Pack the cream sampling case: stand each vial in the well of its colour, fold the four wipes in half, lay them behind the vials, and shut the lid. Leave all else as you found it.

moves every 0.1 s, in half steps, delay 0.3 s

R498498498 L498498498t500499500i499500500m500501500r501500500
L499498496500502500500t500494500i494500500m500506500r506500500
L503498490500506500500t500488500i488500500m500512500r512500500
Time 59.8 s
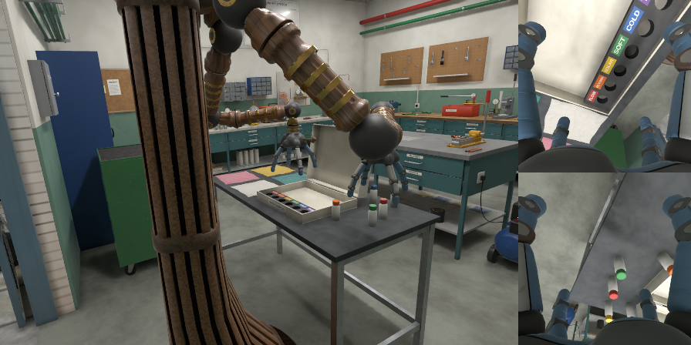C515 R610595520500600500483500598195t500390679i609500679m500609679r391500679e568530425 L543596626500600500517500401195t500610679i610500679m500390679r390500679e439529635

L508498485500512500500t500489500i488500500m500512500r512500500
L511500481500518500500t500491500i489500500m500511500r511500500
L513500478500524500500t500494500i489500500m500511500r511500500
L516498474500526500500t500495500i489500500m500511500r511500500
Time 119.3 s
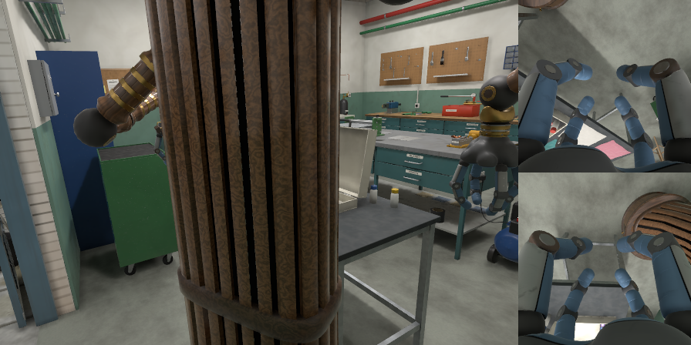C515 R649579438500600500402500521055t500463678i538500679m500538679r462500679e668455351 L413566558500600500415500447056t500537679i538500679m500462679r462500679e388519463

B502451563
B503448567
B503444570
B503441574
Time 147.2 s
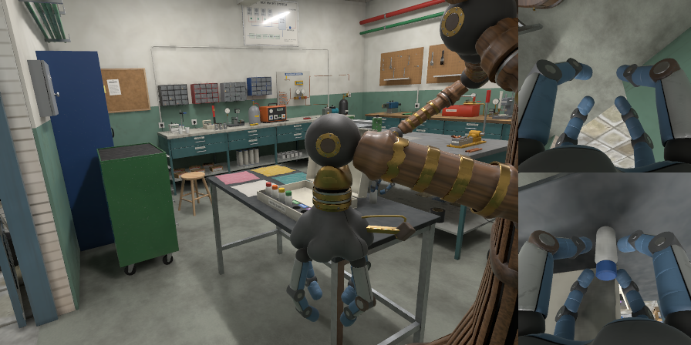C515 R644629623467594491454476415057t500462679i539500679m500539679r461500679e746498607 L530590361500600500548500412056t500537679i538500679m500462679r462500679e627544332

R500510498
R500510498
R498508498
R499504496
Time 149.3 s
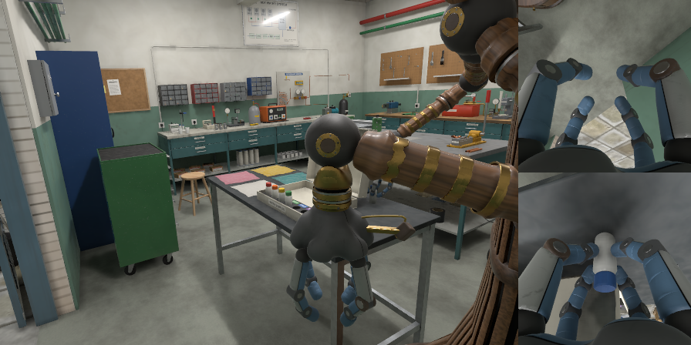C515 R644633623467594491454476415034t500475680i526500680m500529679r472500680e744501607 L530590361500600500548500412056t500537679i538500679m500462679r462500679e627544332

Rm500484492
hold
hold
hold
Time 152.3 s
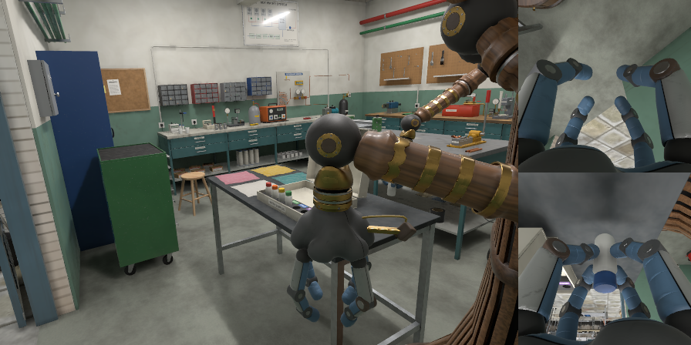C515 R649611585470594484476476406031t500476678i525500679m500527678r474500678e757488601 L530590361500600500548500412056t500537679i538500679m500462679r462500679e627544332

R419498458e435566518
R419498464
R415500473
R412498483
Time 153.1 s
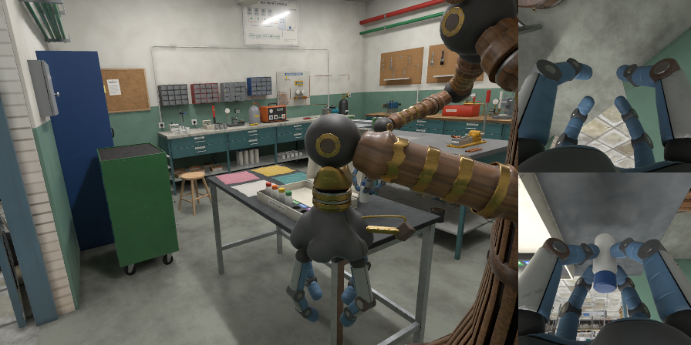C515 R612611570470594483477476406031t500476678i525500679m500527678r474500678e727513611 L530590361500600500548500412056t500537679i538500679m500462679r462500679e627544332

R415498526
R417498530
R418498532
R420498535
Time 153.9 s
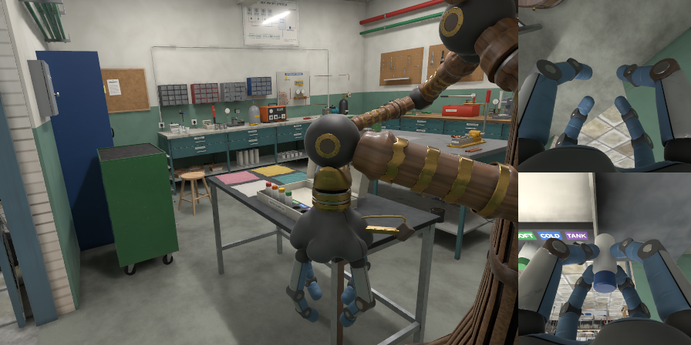C515 R573611579470594483477476406031t500476678i525500679m500527678r474500678e691518618 L530590361500600500548500412056t500537679i538500679m500462679r462500679e627544332

R422504537
R427512540
R445528540
R468540538502502502500e462512486
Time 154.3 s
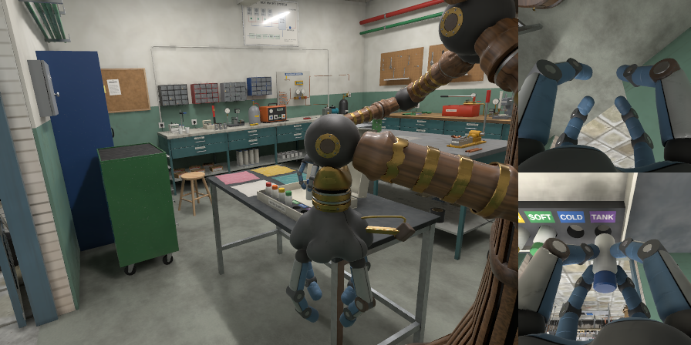C515 R555611587470594483477475406031t500476678i525500679m500527678r474500678e675518618 L530591361500600500548500412056t500537679i538500679m500462679r462500679e627544332

R488540525
R500530512
R504516503
hold
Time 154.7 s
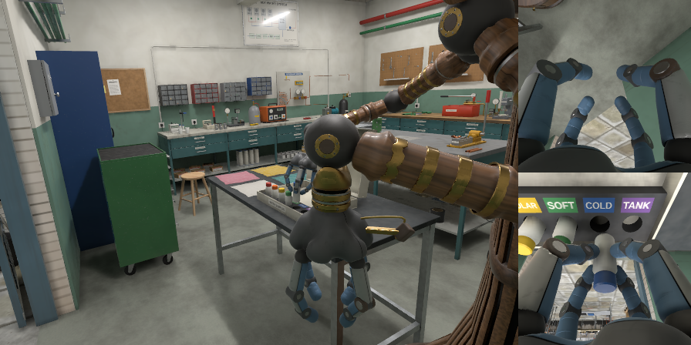C515 R542617595470594483477475406031t500476678i525500679m500527678r474500678e662520614 L530591361500600500548500412056t500537679i538500679m500462679r462500679e627544332

Ri480499489m500485493r516501492
hold
hold
hold
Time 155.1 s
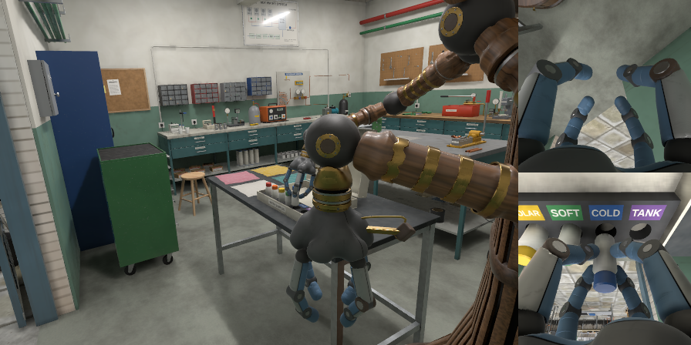C515 R541621597470594483476476406031t500476678i525500679m500527678r474500678e662522613 L530590361500600500548500412056t500537679i538500679m500462679r462500679e628544332

R504498501
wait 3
R504502501500500498500
R508504501501500496500
R508506501
R506508501500500498500
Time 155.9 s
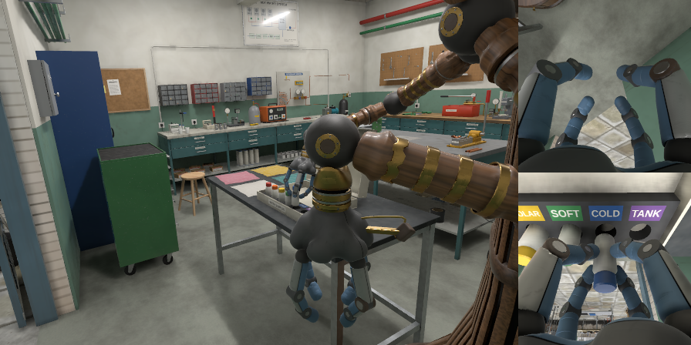C515 R541621597470594484476476406031t500476678i525500679m500527678r474500678e662522613 L530591361500600500548500412056t500537679i538500679m500462679r462500679e627544332

R504508501
R504508501
R504508501
R502508500
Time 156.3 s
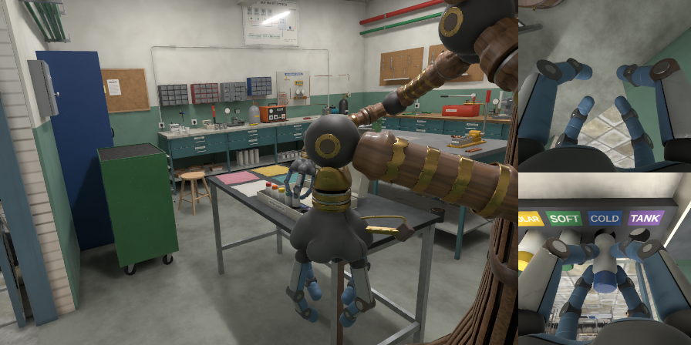C515 R542623597472595484476477406031t500476678i525500679m500527678r474500678e661523613 L530591361500600500548500412056t500537679i538500679m500462679r462500679e627544332

R502508500
R502508500
R502508500
R502508500
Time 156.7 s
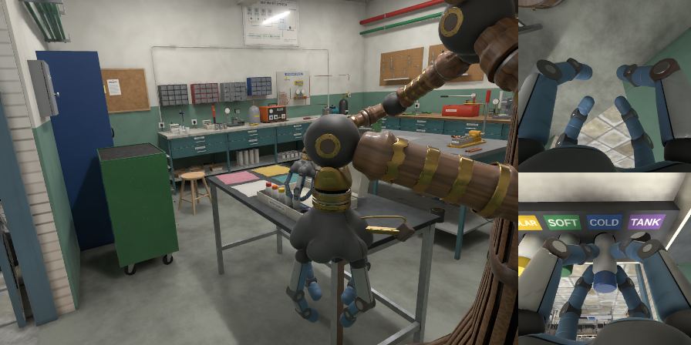C515 R543625597472595484476477406031t500476678i525500679m500527678r474500678e661524612 L530591361500600500548500412056t500537679i538500679m500462679r462500679e627544332

R502510500
R502510500
R504510499
R505510497
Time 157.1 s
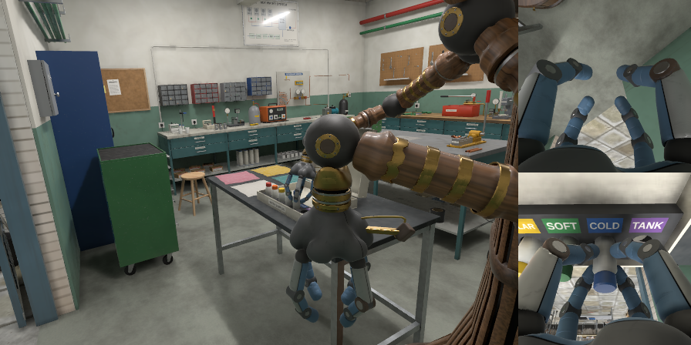C515 R542628597472595484476477406031t500476678i525500679m500527678r474500678e660525611 L530591361500600500548500412056t500537679i538500679m500462679r462500679e627544332

R503512496
R503512496
R503516494
R502498502500500500500
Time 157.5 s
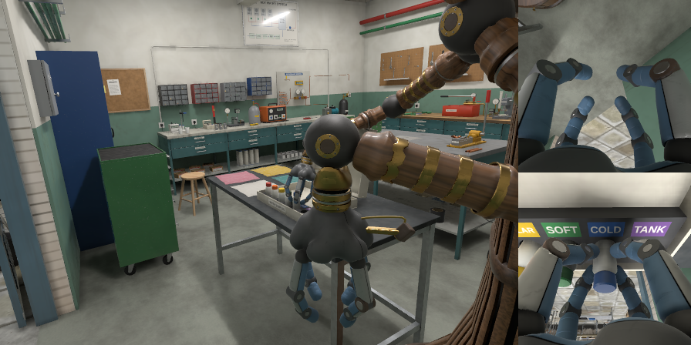C515 R542630598472595484476477406031t500476678i525500679m500527678r474500678e660526611 L530591361500600500548500412056t500537679i538500679m500462679r462500679e627544332

hold
hold
hold
hold
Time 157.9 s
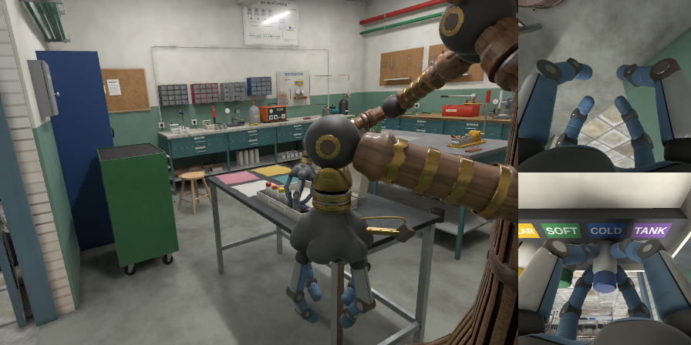C515 R542630598472595484476477406031t500476678i525500679m500527678r474500678e660526611 L530591361500600500548500412056t500537679i538500679m500462679r462500679e627544332

R502500500i480498489m500486493r516500493e493492503
Re491482507
R502498502e491478509
Re491482507
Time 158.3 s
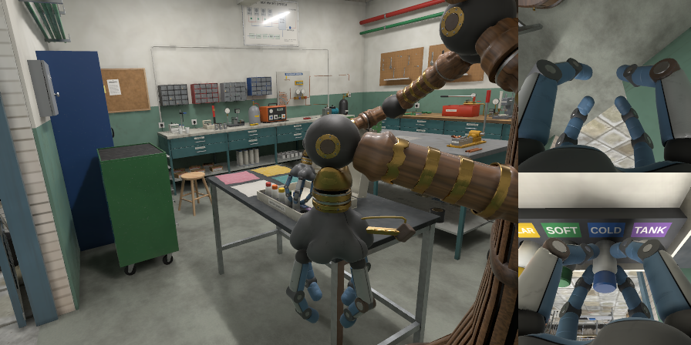C515 R542630598472595484475477406031t500476678i525500679m500527678r474500678e660526611 L530591361500600500548500412056t500537679i538500679m500462679r462500679e627544332

hold
hold
hold
hold
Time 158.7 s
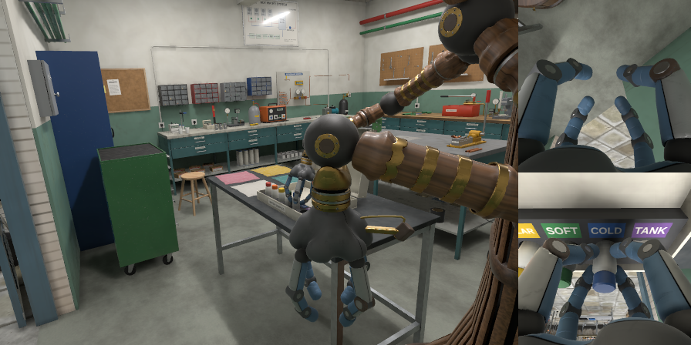C515 R542630598472595484476477406031t500476678i525500679m500527678r474500679e658522612 L530590361500600500548500412056t500537679i538500679m500462679r462500679e627544332

Re491488503
Re480464511
R502498500e469448516
Re468446513
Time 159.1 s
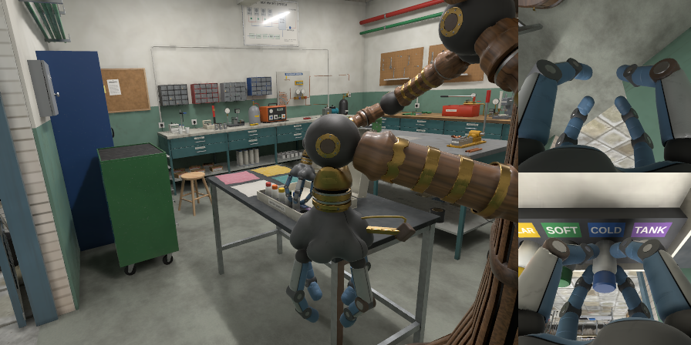C515 R542630598472595484475477406031t500476678i524500679m500527678r474500679e657521613 L530590361500600500548500412056t500537679i538500679m500462679r462500679e627544332

Re464444511
Re463446507
Re461448502
Re460450500
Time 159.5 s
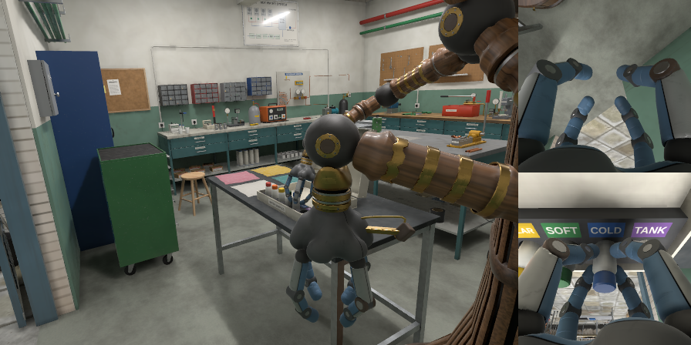C515 R542630598472595484475477406031t500476678i524500679m500527678r474500679e653512615 L530590361500600500548500412056t500537679i538500679m500462679r462500679e627544332

Re460454496
Re460456494
Re467466493
hold
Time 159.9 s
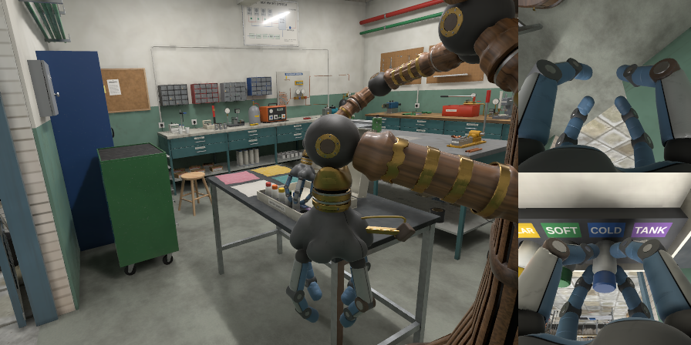C515 R542630598472595484475477406031t500476678i524500679m500527678r474500679e645500617 L530591361500600500548500412056t500537679i538500679m500462679r462500679e627544332

hold
hold
hold
R504500501
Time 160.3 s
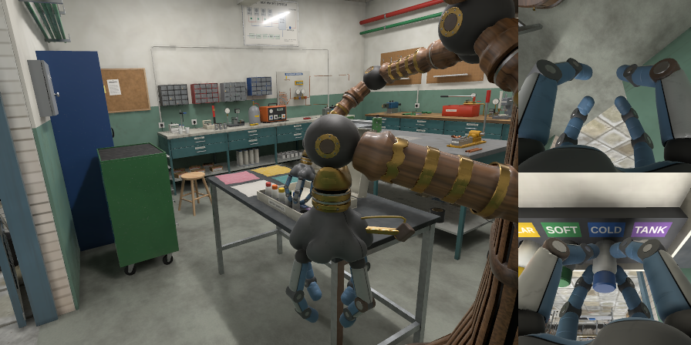C515 R542630598472595484476477406031t500476678i524500679m500527678r474500679e639493616 L530591361500600500548500412056t500537679i538500679m500462679r462500679e627544332

R504504501t500512494i480499489m499487494r517499492e506518499
R502506498e510524500
R504506499e510524500
R504504501e510522500
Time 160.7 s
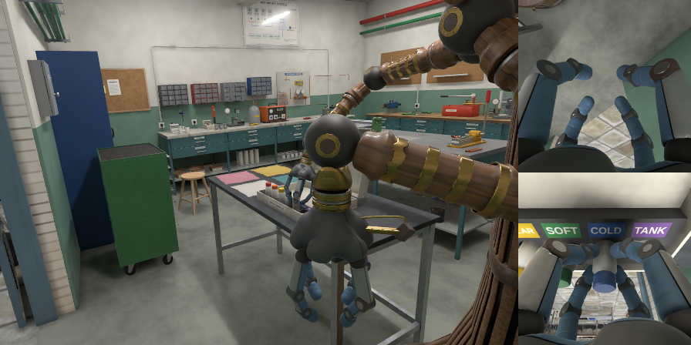C515 R542630598472595484476477406031t500476678i524500679m500527678r474500679e639493616 L530591361500600500548500412056t500537679i538500679m500462679r462500679e628544332

R504504501e510522500
R504506499e510524500
R504504501e508522499
R504504501e505516497
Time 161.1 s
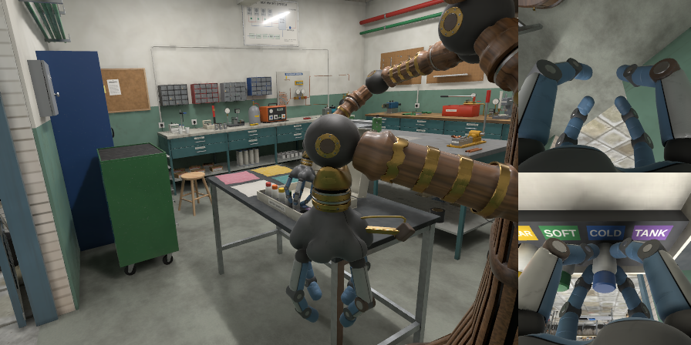C515 R542632598472595484476477406031t500476678i524500679m499527678r474499679e642497616 L530590361500600500548500412056t500537679i538500679m500462679r462500679e628544332

hold
R502498500
hold
hold
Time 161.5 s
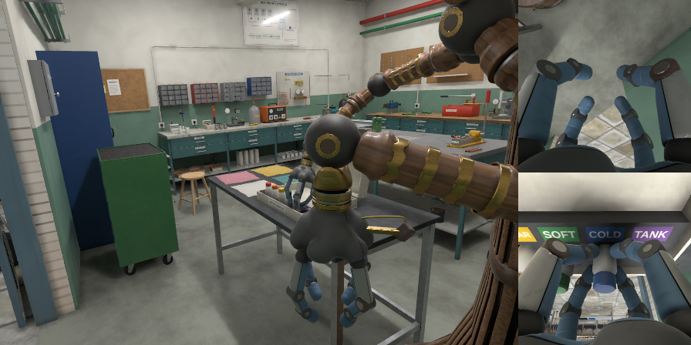C515 R542632598472595484476477406031t500476678i524500679m499527678r474500679e644501616 L530590361500600500548500412056t500537679i538500679m500462679r462500679e627544332

Rm501486494r517500491
hold
hold
Rt500508496i486498493m501490496r512500495
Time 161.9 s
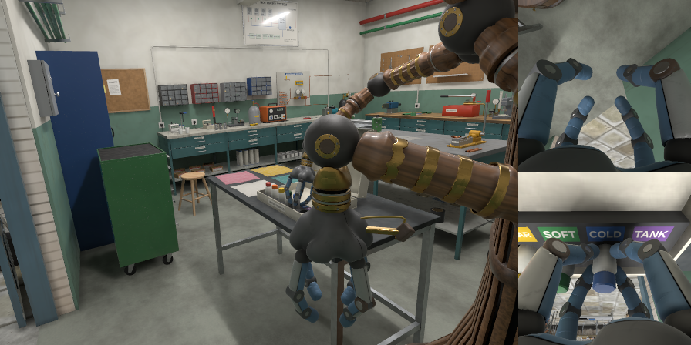C515 R542632598472595484475477406031t500476678i524500679m499527678r474499679e644501616 L530591361500600500548500412056t500537679i538500679m500462679r462500679e627544332

Rt500502499i496500498m500497499r504500499
Rt500499500i501500500m500501500r499500500
R504500501t500499500i501500500m500501500r499500500
Rt500498500i501500500m500502500r498500500
Rt500498500i502500500r498500500
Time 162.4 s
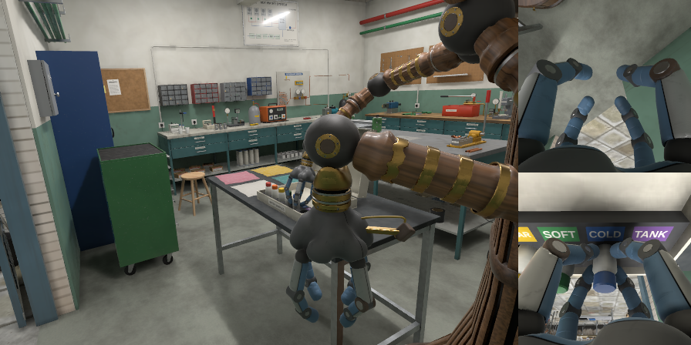C515 R542632598472595484476477406032t500476678i525500679m500528678r473500679e644500616 L530591361500600500548500412056t500537679i538500679m500462679r462500679e627544332

Rt500492500i508500500m500506500r494500500
Rt500489500i511500500m500510500r491500500
R502498500
Rm500505500
Rm501500500r498500500
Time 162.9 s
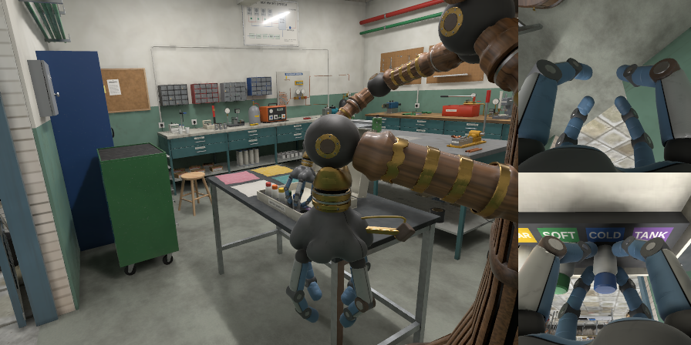C515 R542632598472595484476477406043t500470678i530500679m499532678r468500679e644501616 L530591361500600500548500412056t500537679i538500679m500462679r462500679e627544332

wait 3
R502496500
R502482500
R502464500
R504444501e506460513
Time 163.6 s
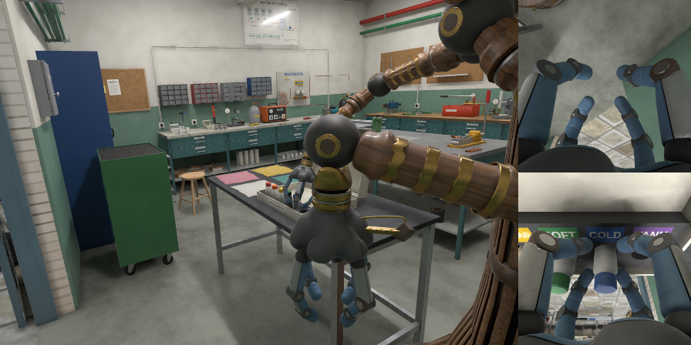C515 R542632598472595484476477406055t500463678i538500679m500538678r462500679e644501616 L530591361500600500548500412056t500537679i538500679m500462679r462500679e628544332

R506428499e508446515
R513414494e517436519
R528416486501500496500e520430517
R554438474503500492500e516430513
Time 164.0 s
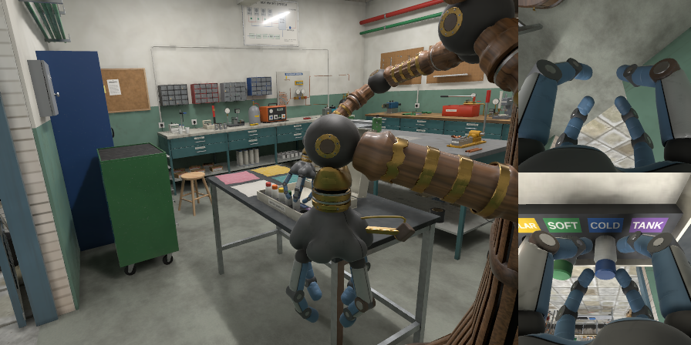C515 R542625598472595485475477406055t500463678i538500679m500538678r462500679e645495618 L530591361500600500548500412056t500537679i538500679m500462679r462500679e628544332

R576458463506498489500e517434511
R587474458506498487500e532464513 Le494506499
R589478459504500488500e546482515
R590480463503500490500
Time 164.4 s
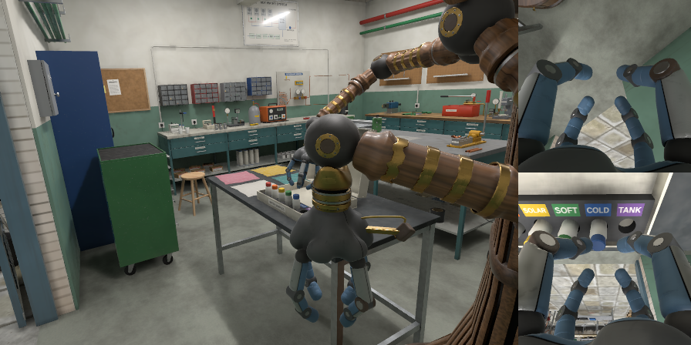C515 R549608595474596486475480405055t500463678i538500679m500538678r462500679e649479622 L530590361500600500548500412056t500537679i538500679m500462679r462500679e628544332

R594488464503500490500
R594490468
R596492470501498496500e549484509
R597496472e557484511
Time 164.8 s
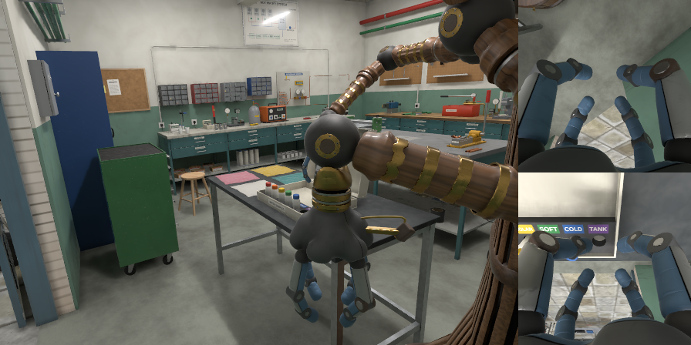C515 R568603586482598491474486405055t500463678i538500679m500538678r462500679e657471624 L530591361500600500548500412056t500537679i538500679m500462679r462500679e627544332

R597496474e563490509
R599498476e570494508
R598498478e568496504
R600498483e576492503
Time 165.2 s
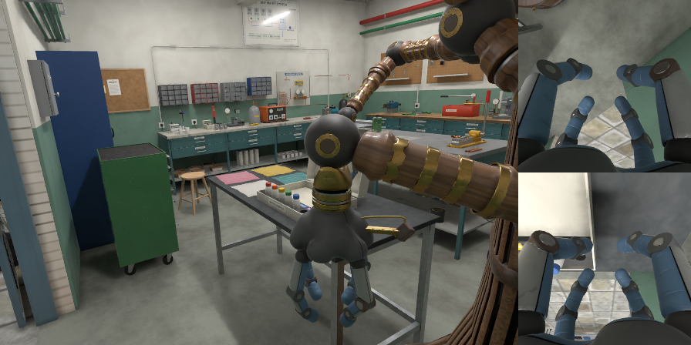C515 R589601579484598492474488404055t500463678i538500679m500538678r462500679e669467627 L530591361500600500548500412056t500537679i538500679m500462679r462500679e627544332

R599498489e583492500
R600500497e583486496
R598500505e584478492
R597498517e585470486
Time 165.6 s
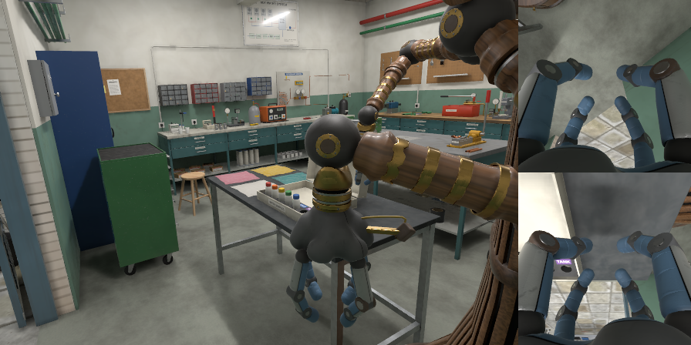C515 R610601574485598492474488404055t500463678i538500679m500538678r462500679e686466628 L530590361500600500548500412056t500537679i538500679m500462679r462500679e627544332

R597498527e590470479
R594500532e614484471
R591500540e634502457
R590500544e631500449
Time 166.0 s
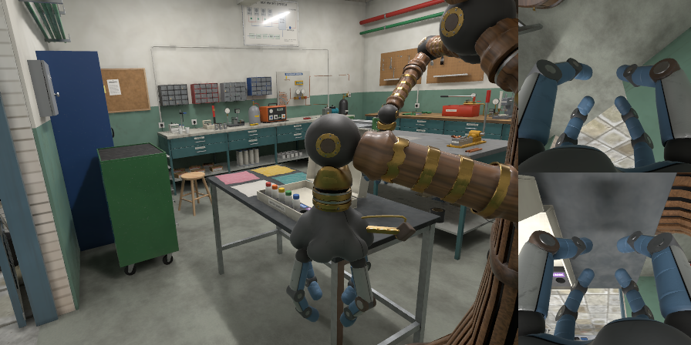C515 R634601576485598492474488404055t500463678i538500679m500538678r462500679e712460624 L530590361500600500548500412056t500537679i538500679m500462679r462500679e627544332

R588500548e592472455
R586500549
R584498549e557454460
R583498551e557462458
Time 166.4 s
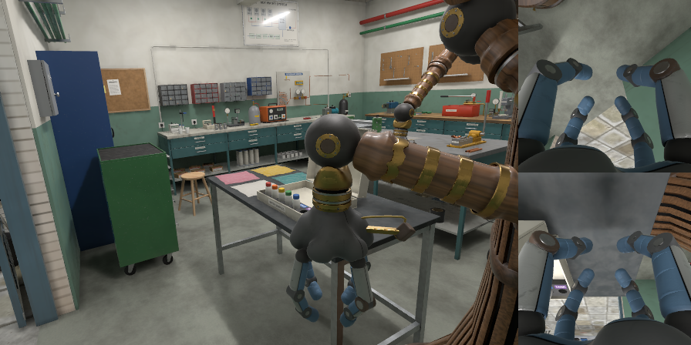C515 R652601584485598491474488404055t500463678i538500679m500538678r462500679e734460616 L530590361500600500548500412056t500537679i538500679m500462679r462500679e627544332

R581500555e548470461
R573500566e531474470
R559500576e528486476
R536500586e518502487
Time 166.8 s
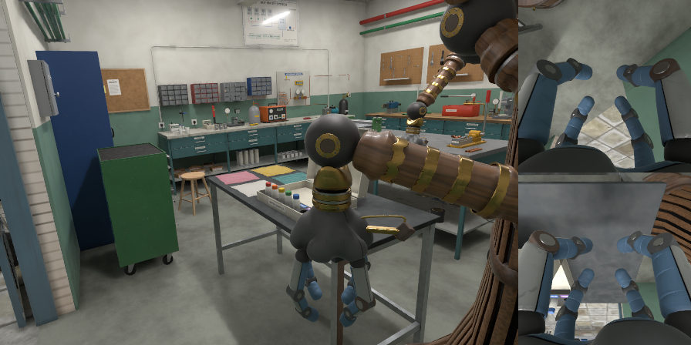C515 R671601595485598491474487404055t500463678i538500679m500538678r462500679e747450607 L530590361500600500548500412056t500537679i538500679m500462679r462500679e627544332

R512502593
R488500593
R470500591
R456502589e469532530
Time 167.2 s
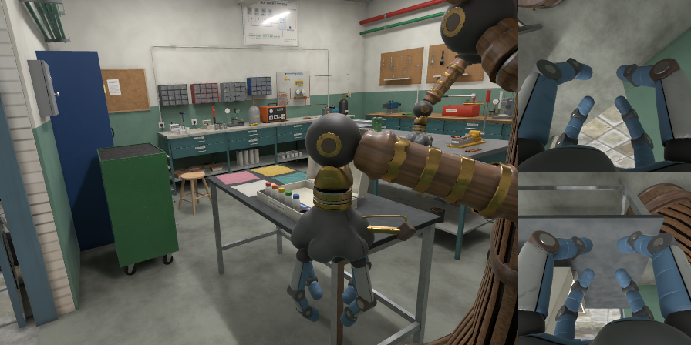C515 R684601611485598491474487404055t500463678i538500679m500538678r462500679e753447602 L531590361500600500548500412056t500537679i538500679m500462679r462500679e627544332

R451500586e461528533
R449500581e459530532
R449500581e459534530
R449500581e457536530
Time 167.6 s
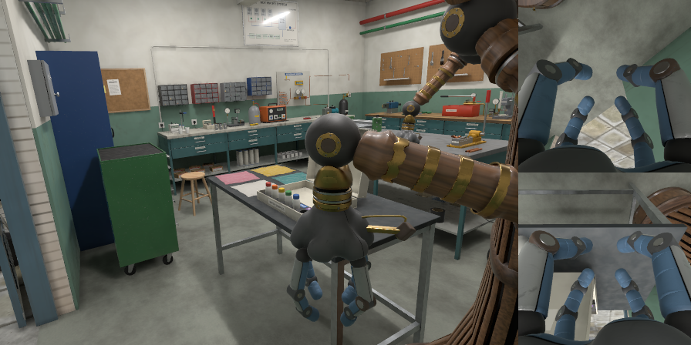C515 R678601632485598491474487404055t500463678i538500679m500538678r462500679e749453606 L530590361500600500548500412056t500537679i538500679m500462679r462500679e627544332

R449500581e464550525
R449500581e471560520
R448502579e456552524
R442504574e437538531
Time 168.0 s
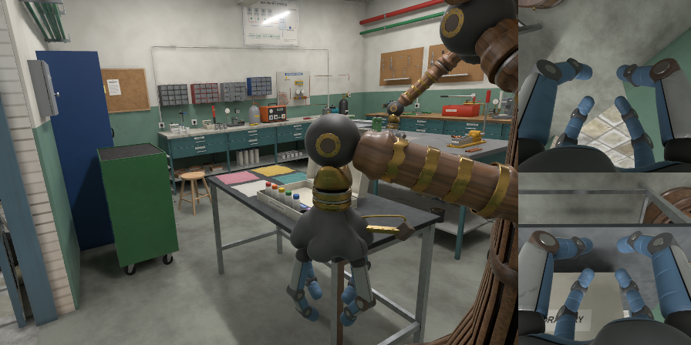C515 R667602651485598491474487404055t500463678i538500679m500538678r462500679e739461613 L530590361500600500548500412056t500537679i538500679m500462679r462500679e627544332

R432510565e429538528
R420514547e423538527
R417522530e422534523
R425532515e429538518
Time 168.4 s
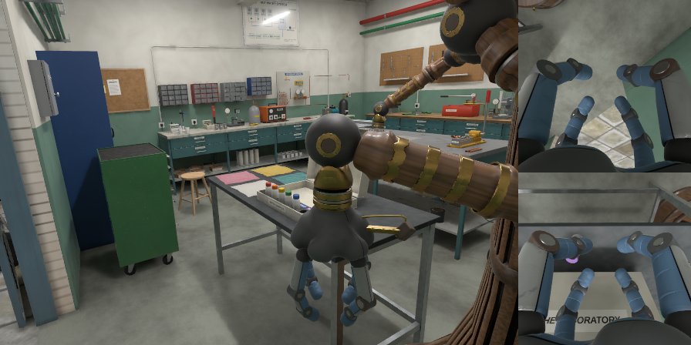C515 R655603669485598490474487404055t500463678i538500679m500538678r462500679e729473619 L531590361500600500548500412056t500537679i538500679m500462679r462500679e627545332

R441536505e444536510
R468534499e465528505
R488528496e482518501
R499514496
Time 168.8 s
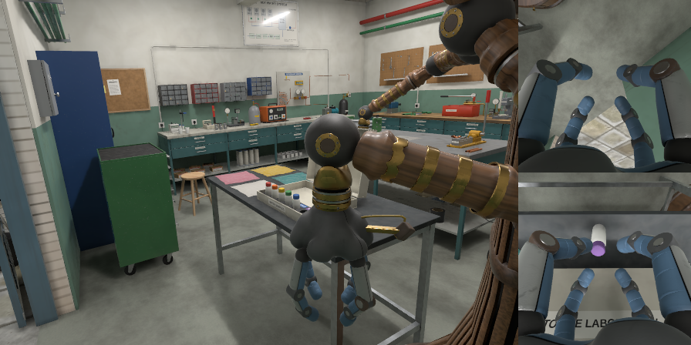C515 R638608677485598490474487404055t500463678i538500679m500538678r462500679e712482624 L530590361500600500548500412056t500537679i538500679m500462679r462500679e627544332

hold
hold
hold
hold
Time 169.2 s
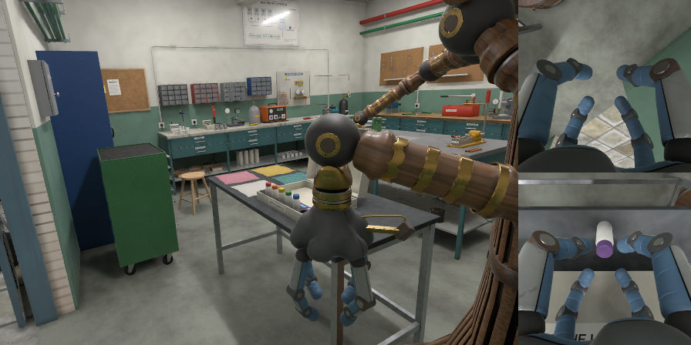C515 R633614677485598491474487404055t500463678i538500679m500538678r462500679e707486625 L530590361500600500548500412056t500537679i538500679m500462679r462500679e627544332

hold
R501498496
R499498496
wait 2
Ri499500500r501500500
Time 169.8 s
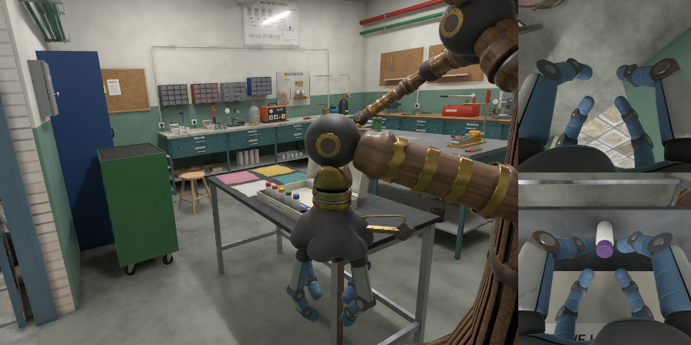C515 R633614677485599491474488404055t500463679i538500679m500538678r462500679e707486625 L530590361500600500548500412056t500537679i538500679m500462679r462500679e627544332

R500502498t500501500m500499500
R501508496t500503499i494500498m500496499r506500498
R499514496t500501501i497500500m500499501r503500500
R496520497t500501500i497500499m500499500r503500499
R496524497t500505498i492500497m500493497r508500497
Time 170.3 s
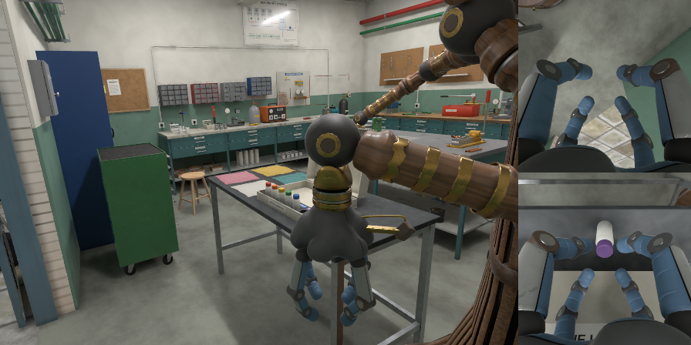C515 R632615677485599491474488404055t500463679i537500679m500537678r462500679e707487625 L530590361500600500548500412056t500537679i538500679m500462679r462500679e627544332

R497528495t500501500i499500500m500499500r501500500
R497526495t500504499i494500498m500493498r506500498
R497522495t500499501i504500502m500502502r496500502
R499516496t500502499i498500499m500498499r502500499e488510500
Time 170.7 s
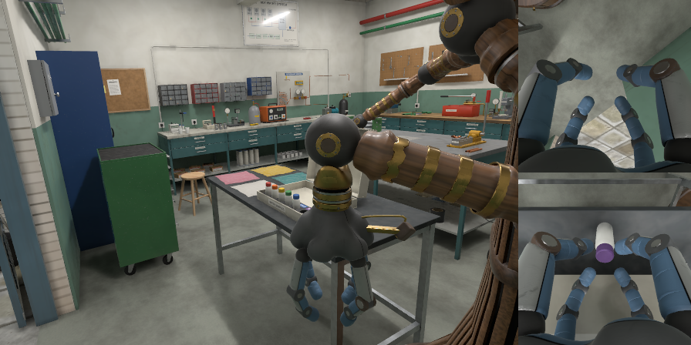C515 R632619676485598491474487404050t500465678i532500678m500535678r467500678e705491625 L530590361500600500548500412056t500537679i538500679m500462679r462500679e627544332

R500508498t500499501i504500502m500503502r496500502
R500502498t500499501
hold
R500498498
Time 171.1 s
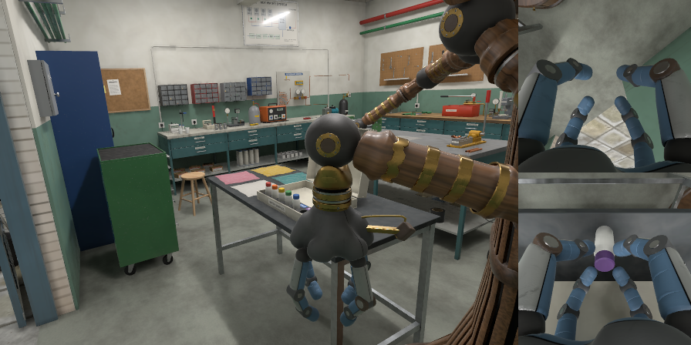C515 R631625676485598491474487404045t500467678i531500678m500532678r469500678e703495624 L530590361500600500548500412056t500537679i538500679m500462679r462500679e627544332

hold
Rt500503500i497500500m500497500r503500500
Rt500505500i495500500m500494500r505500500
Rt500505500i495500500r505500500
Rt500505500i495500500m500494500r505500500
Rt500505500i495500500m500494500r505500500
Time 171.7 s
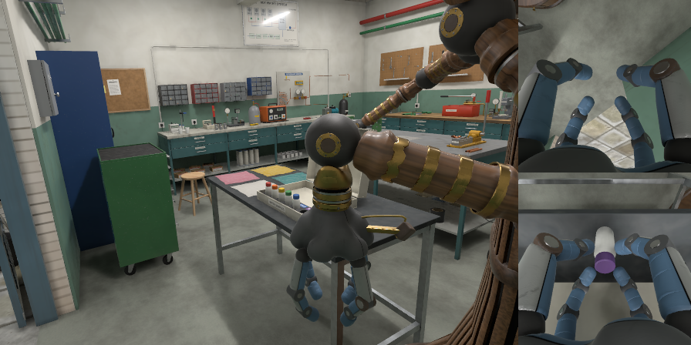C515 R631626676485599491474488404047t500467679i533500679m500533679r467500679e703495624 L530590361500600500548500412056t500537679i538500679m500462679r462500679e627544332

Rt500505500i494500500m500494500r505500500
Rt500505500i494500500m500494500r506500500
Rt500505500i494500500m500494500r506500500
Rt500501500i498500499m500497499r501500499
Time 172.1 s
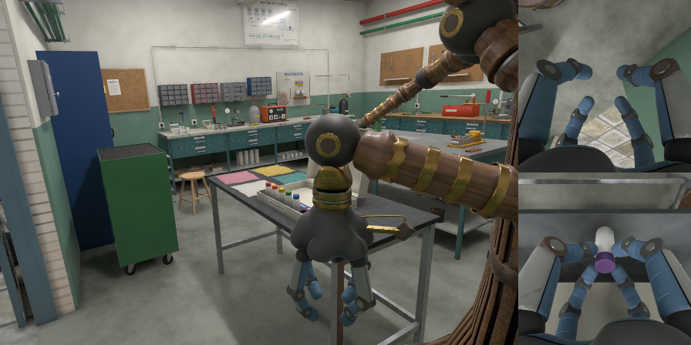C515 R631626676485599491474488404032t500474679i526500679m500526679r473500679e703495624 L530590361500600500548500412056t500537679i538500679m500462679r462500679e627544332

Rt500505497i492500496m500491495r507500496
Rt500509494i485500491m500484491r514500492
Rt500513493i481500489m500480489r519500490
Ri482500490m500482490r518500491
